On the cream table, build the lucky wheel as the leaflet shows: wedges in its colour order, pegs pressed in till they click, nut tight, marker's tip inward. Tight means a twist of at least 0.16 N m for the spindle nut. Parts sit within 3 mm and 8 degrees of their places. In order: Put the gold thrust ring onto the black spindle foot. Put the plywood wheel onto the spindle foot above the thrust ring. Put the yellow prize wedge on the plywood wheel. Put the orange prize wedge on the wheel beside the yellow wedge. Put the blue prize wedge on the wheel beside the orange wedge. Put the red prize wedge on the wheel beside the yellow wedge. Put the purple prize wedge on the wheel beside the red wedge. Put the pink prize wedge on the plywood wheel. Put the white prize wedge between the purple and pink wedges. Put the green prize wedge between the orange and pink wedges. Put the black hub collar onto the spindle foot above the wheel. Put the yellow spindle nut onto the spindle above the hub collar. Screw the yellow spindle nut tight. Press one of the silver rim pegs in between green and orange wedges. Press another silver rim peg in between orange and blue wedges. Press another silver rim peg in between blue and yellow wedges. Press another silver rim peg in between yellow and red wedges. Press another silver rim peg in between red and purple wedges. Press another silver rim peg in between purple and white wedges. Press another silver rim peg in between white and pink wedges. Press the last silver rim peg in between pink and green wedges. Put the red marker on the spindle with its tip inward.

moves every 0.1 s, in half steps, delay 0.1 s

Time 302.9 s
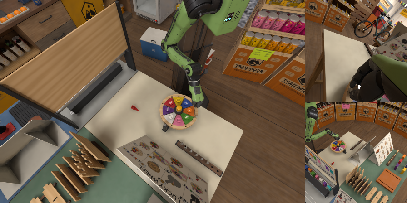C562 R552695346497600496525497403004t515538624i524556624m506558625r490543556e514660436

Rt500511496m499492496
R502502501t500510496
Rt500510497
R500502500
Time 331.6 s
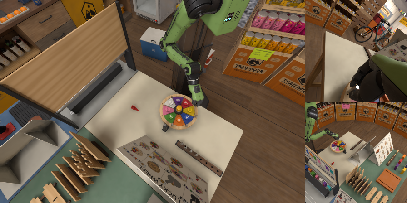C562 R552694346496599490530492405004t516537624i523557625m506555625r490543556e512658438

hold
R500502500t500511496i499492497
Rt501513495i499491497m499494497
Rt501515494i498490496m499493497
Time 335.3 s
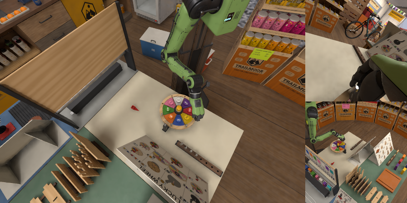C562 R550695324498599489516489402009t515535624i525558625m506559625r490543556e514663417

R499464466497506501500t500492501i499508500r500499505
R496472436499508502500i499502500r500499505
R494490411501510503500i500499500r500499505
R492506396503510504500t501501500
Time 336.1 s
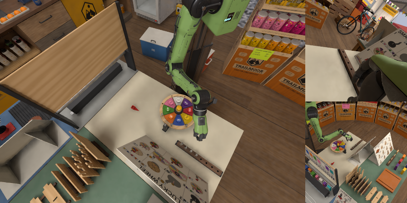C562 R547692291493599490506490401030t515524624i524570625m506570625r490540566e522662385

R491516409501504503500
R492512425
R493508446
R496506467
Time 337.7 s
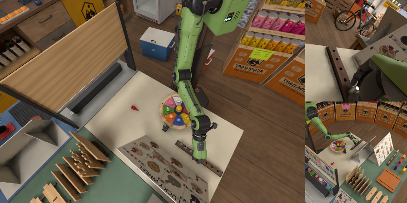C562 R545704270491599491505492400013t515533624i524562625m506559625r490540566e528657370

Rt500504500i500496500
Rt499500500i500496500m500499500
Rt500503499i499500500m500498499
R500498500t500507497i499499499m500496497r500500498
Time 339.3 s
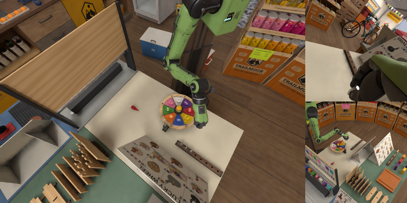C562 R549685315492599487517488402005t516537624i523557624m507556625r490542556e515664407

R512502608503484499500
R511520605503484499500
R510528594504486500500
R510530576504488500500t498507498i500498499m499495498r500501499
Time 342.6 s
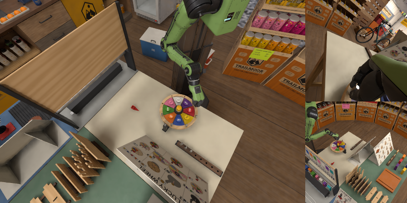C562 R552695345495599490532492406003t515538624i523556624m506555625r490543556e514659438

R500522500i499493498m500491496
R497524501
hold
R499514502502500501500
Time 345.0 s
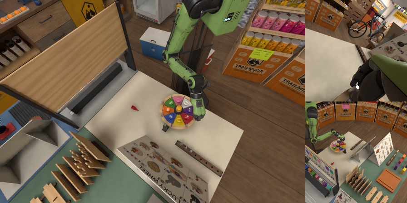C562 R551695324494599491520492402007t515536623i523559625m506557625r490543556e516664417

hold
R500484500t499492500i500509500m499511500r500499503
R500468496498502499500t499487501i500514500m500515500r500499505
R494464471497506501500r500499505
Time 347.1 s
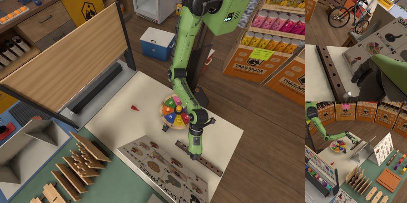C562 R539696275491599492497491400030t515524624i524570626m506569625r490541565e522658373

R502528501500498500500t500504500i500493499m500495500
R502530501498496499500t500504500i500493499m500495500
R500526500t500504500i500494500m500495500
R500518500500498500500t500504500m500495500
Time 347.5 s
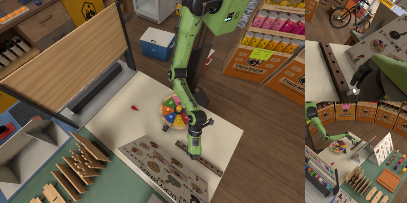C562 R539701275491599491499491400018t515529624i524561625m506563626r490541565e522658374

Rt500504500i500497500m500494500
R500502500t500504500
Rt500504500
Rt500502500i499499500m500498499
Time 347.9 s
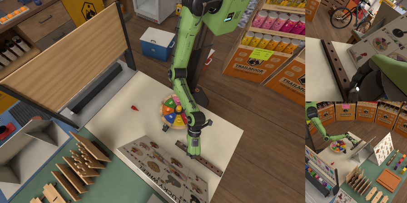C562 R539704275491599491499491400008t516533624i524556625m506557626r490541565e523658374

Rt500505498i499497499m500496498r500500499
R500498500t500506498i499496499r500500497
R500486500t500508498i499495499m499495498
R502472505t500507498i500496499r500500497
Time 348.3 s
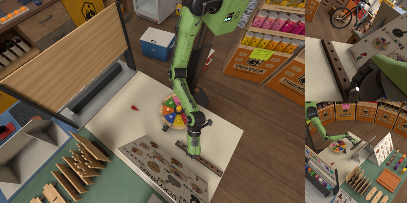C562 R538704275491599491499491400006t516534624i524555625m507556625r490541564e523658374

R505462527498500499500r500500497
R510458554497498501500
R513460578499494502500t500507498i499498499m500495498r500500497
R517466593499492502500t500508498
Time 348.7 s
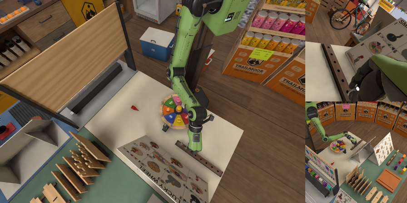C562 R540696280491599490500490401004t516535624i524553625m506556625r490541560e520660379

R520472601500490500500t500509497i499497499m500494498r500501498
R521472603500488500500r500501498
R522472602500486500500t499509497
R522474602500486500500m500494497r500501498
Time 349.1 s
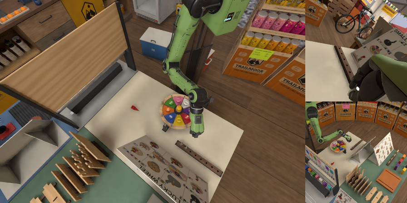C562 R543689301491599488507489401004t516536624i524554625m506555626r490541558e514663395

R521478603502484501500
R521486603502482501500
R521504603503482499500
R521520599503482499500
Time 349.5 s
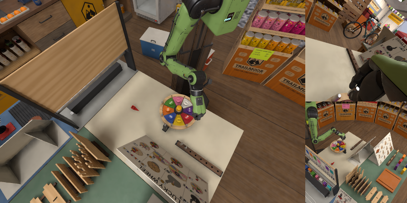C562 R548684323492599487519489403004t516536624i524554625m506555626r490542556e511663413

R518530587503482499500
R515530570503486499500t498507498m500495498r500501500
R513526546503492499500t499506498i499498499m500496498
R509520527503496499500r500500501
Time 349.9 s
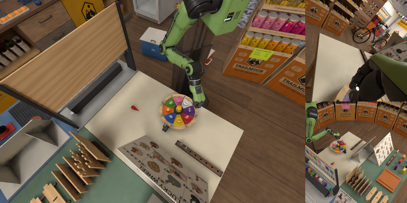C562 R551689342494599487531490406004t515536624i524554625m506555626r490543556e512660433

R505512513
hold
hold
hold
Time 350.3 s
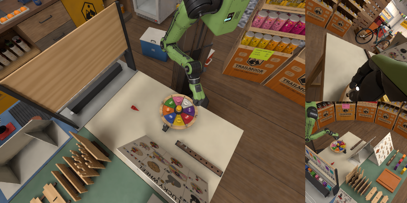C562 R552692345495599488533491406004t515535624i524554625m506556626r490543557e513659438

R500502500502504496500t500510497i499496498m499494497
R502504501503508495500t500512496i499495498m499493496
R502506501
R500508500m500493497r500500499
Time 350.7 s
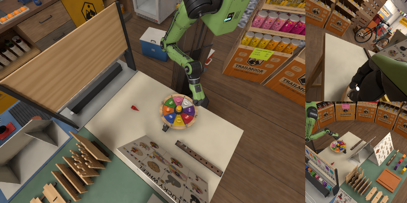C562 R553692346497599490530491405003t515536624i524554625m506555625r490543557e513658438

R498506499
R495504497500502500500
R492502498
R494502499
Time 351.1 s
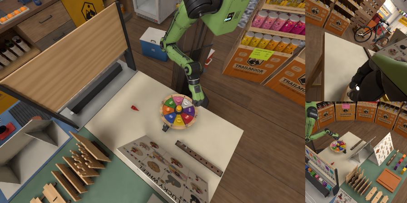C562 R552694345497599490529491405003t515536624i524554625m506555626r490543556e512658438

R500502500
R506504501500498500500
hold
R502502501
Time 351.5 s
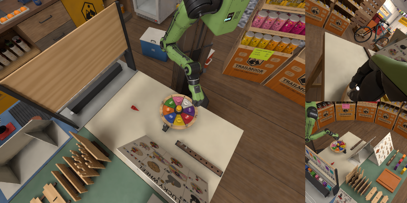C562 R552694345497599490529491405003t515536624i524554625m506555626r490543556e513658438

Rt501513496i498494498m500491496
Rt501515495i498493497m500491495
R502502501t501516494i498492497m499490495
hold
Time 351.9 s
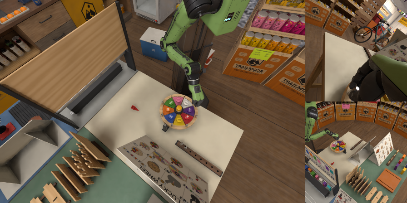C562 R552694345497599490529491405003t515536624i523553625m507555625r490543556e513658438

R500502500i498493498
R500506500i498492497
R498510499
R498516499
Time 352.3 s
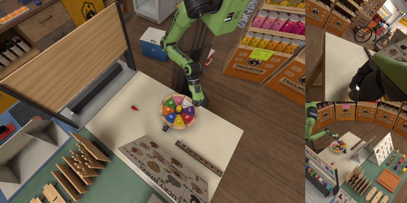C562 R552694345497599489529491405002t515537623i523553625m505555625r490543556e513658438

R500520500
R499524502
R497526501
hold
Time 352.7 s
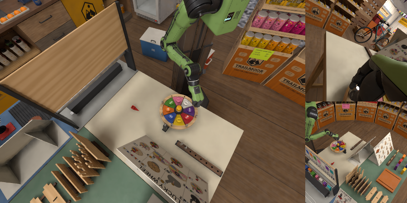C562 R553696345498599489530490405002t515536623i523553625m505555625r490543556e513658439

hold
R499506502
R499498502
R499498502
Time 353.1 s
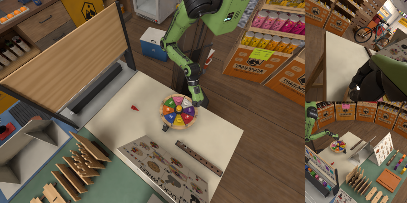C562 R552696345497599489530491405002t515537623i523553625m505555625r490543556e513658439

hold
R500500500t502514495i499494497m500492496
Rt501511497i499495498m500493497
R501500498t501508498i499496499m500495498
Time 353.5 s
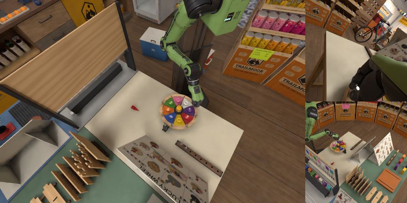C562 R552696346497599490530491405003t515536623i524553625m505555625r490543556e513658439

R503498488t500503499i499498499m500498499
R506496474500502500500t500499500i499500500m500501500
R508496460500504500500t500498500i500502500m500502500
R507498448500506500500
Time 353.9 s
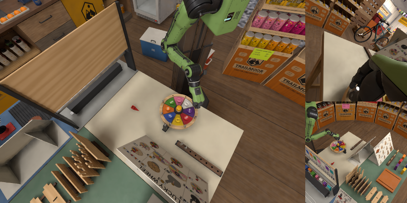C562 R553695341497599490528491404006t516534624i523555625m505557625r490543556e515661434

R501500443500506500500
R496500445500508500500
R491498449500510500500t499501499
R487498454500510500500
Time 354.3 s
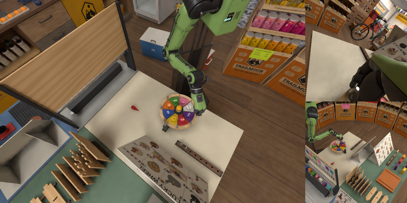C562 R553695330497599490523491403008t516533624i524556625m505557625r490543556e517663425

R487500463500508500500
R491500478
R494498490498502499500
R497498496
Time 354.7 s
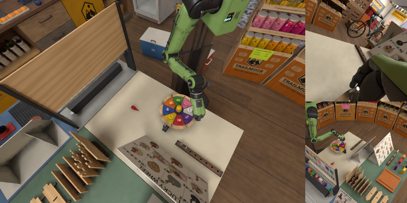C562 R551695324496599491518491402008t515534623i524556625m505557625r490543556e516664417

R500500500500500500500
R500500500
R500498500t500496501i500506500m500506500r500500501
R500484500t500488501i500513500m500512500r500499505
R497472496498502499500r500497506
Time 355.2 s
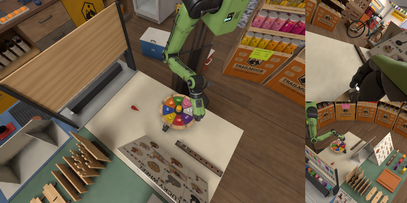C562 R551695323496599490518491402010t515533623i524557625m505559625r490543556e515664416

R490466475497508501500t500495500m501506500r500498507
R481470451499512502500i500503500r500499505
R473488427499516502500t500501500r500500504
R466508415501518503500
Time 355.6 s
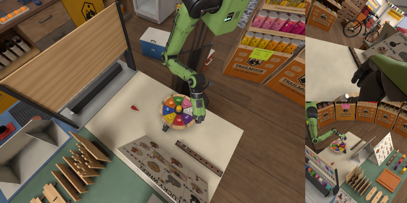C562 R548688316495599489512490401030t515524624i524569625m506569625r490540564e513664406

R461516410501516503500
R461516410499516502500
R461518410499514502500
R464518414499514502500
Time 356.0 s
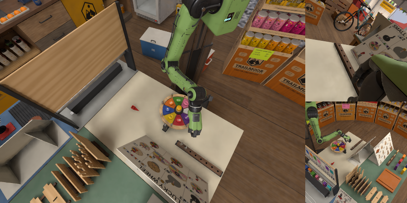C562 R541691299492599491500491400030t515524624i524570625m506569625r490540566e513662394

R468516424499512502500
R472512440499508502500
R480506459499506502500
R488504474
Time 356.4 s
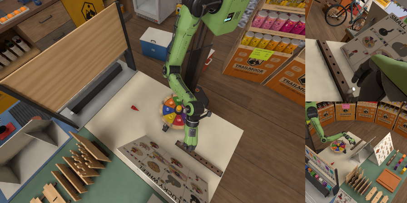C562 R534695283491599492492491401030t515524624i524570625m506569625r490540566e515659381

R493502488
hold
hold
hold
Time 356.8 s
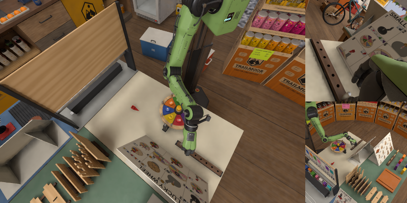C562 R532696280490599492491491401030t515524624i524570625m506569625r490540566e516658378

R500510500t500504500i500496500m500495500
R500520500i500495500
R500528500502498501500t500504500i500495500m500495500
R500530500500496500500t500504500i500495500m500494500
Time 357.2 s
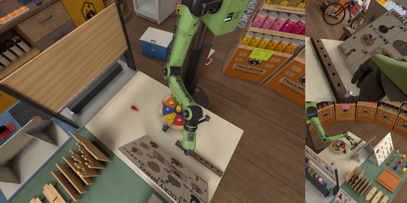C562 R532698280490599492491491401024t515527624i524566625m506566626r490540566e516658378

R502524501i500495500m500495500
R502518501500498500500t500503500i500495500m500494500
R500510500t500504500i500495500m500495500
Rt500504500i500495500
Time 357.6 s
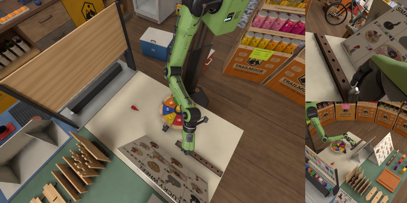C562 R532703280490599492493491401014t515531624i524560625m506559626r490540566e517659379

Rt500504500
Rt500501500i500499500m500498499
Rt500504499i499498499m500496498r500500499
R500498500t500503499i499499499r500500497
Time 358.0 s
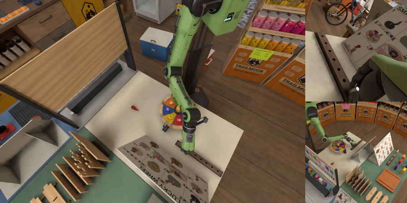C562 R532704280490599492493491401007t515534625i524556626m506557626r490540566e517659379

R500486500t500505499i500498500m500496499
R501472503500502500500t500506499i500498500m499496499r500500497
R507460521499500502500t500507498i500497499m499495498r500500497
R513456546497496501500r500500497
